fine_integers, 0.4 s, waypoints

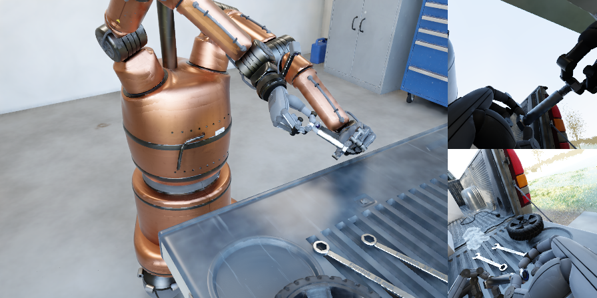R 659 -47 985, 79 43 -44, 43 -90 -11, 6, tips 15 25 90, 15 50 92, 5 37 54, -8 34 49. L 718 -24 953, 31 -95 -10, -52 -8 -85, 7, tips 14 -25 90, 16 -51 91, 5 -38 52, -8 -36 47. Camera 1070 -562 1326, -69 50 -52, 59 81 -1
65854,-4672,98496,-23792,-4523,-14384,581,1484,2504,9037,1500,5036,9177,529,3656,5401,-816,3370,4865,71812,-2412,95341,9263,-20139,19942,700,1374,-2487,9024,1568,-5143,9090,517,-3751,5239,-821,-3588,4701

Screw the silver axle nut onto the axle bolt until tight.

65692,-4542,98296,-21343,5199,-10087,0,1525,3137,8753,1611,4427,8884,528,3704,5317,-817,3467,4732,71803,-2439,95354,9273,-20135,19933,0,1560,-3260,8743,1703,-4311,8706,515,-3753,5231,-817,-3498,4783
